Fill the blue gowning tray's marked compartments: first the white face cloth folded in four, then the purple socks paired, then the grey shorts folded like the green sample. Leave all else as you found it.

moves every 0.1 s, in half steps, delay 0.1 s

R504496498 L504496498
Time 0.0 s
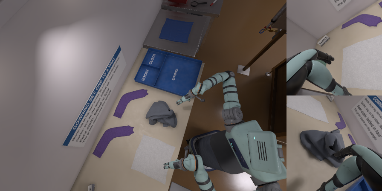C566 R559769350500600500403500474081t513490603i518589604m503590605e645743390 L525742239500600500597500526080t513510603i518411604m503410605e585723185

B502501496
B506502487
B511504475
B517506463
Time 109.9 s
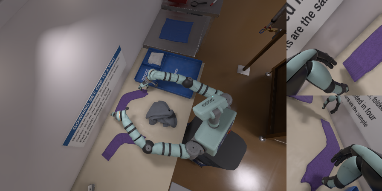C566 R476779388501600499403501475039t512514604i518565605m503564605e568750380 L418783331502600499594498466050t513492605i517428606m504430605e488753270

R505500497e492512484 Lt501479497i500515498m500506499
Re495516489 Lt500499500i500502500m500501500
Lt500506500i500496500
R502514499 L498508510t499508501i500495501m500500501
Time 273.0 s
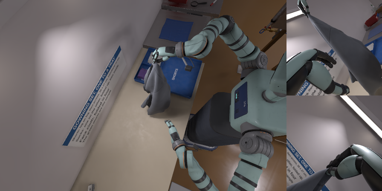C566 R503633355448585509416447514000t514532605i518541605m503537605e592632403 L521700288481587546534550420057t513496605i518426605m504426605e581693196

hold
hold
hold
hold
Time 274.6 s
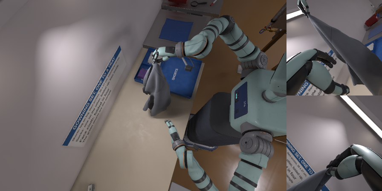C566 R503633355448585509416447514000t514532605i518541605m503537605e592632403 L521700288481587546534550420057t513496605i518426605m504426605e581693196

hold
hold
hold
hold
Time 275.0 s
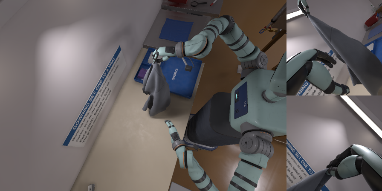C566 R503633355448585509416447514000t514532605i518541605m503537605e592632403 L521700288481587546534550420057t513496605i518426605m504426605e581693196

hold
hold
hold
hold
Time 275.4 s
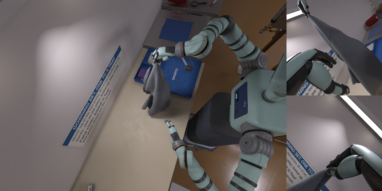C566 R503633355448585509416447514000t514532605i518541605m503537605e592632403 L521700288481587546534550420057t513496605i518426605m504426605e581693196

hold
hold
hold
hold
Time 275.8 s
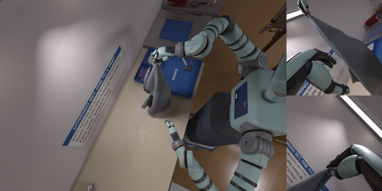C566 R503633355448585509416447514000t514532605i518541605m503537605e592632403 L521700288481587546534550420057t513496605i518426605m504426605e581693196

hold
hold
hold
R505496502504498498500
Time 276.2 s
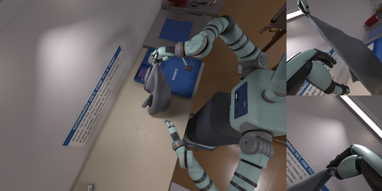C566 R503633355448585509416447514000t514532605i518541605m503537605e592632403 L521700288481587546534550420057t513496605i518426605m504426605e581693196

R504494500506496499500
R503494501509496500500
R503494501512494501500
R504494500513492500500
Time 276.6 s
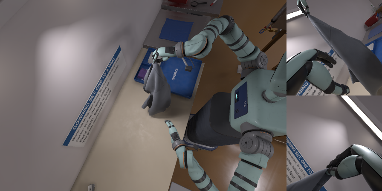C566 R503633355448584513416447507000t514532605i518541605m503537605e592632402 L521700288481587546534550420057t513496605i518426605m504426605e581693196

R504496500515492499500
R504496498515492499500
R504494498515492499500
R504494500515492499500
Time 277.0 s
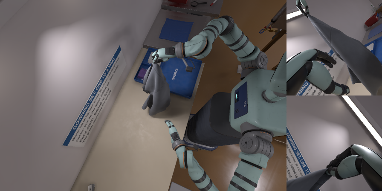C566 R503632355447583520415447496000t514533605i518541605m503537605e591632402 L521700288481587546534550420057t513496605i518426605m504426605e581693196

R503496501515490499500
R503496501515490499500
R504494500515492499500
R504494500515492499500
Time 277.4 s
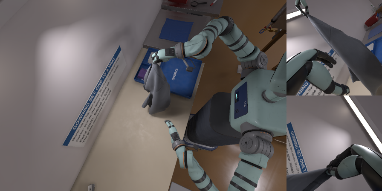C566 R503632354447580526415449484000t514533605i518541605m503537605e591632402 L521700288481587546534550420057t513496605i518426605m504426605e581693196

R504494498515492499500
R504496498515492499500
R504496500516490501500
R503496501516490501500
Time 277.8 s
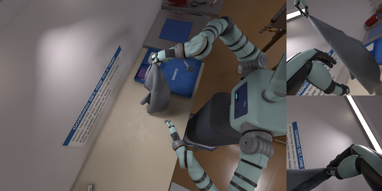C566 R502632354445577532417452472000t514533605i518541605m503537605e591632402 L521700288481587546534550420057t513496605i518426605m504426605e581693196

R503494501515492499500
R504494500515492499500
R504496500515492499500
R504496498515492499500
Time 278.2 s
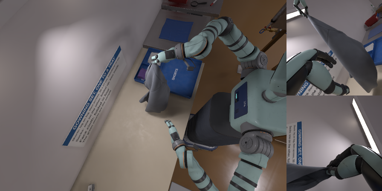C566 R502632354443573537419457461000t515533605i518541605m503537605e590633402 L521700288481587546534550420057t513496605i518426605m504426605e581693196

R504494498515490499500
R504494500515490499500
R505496502515492499500
R504496500515492499500t505541472
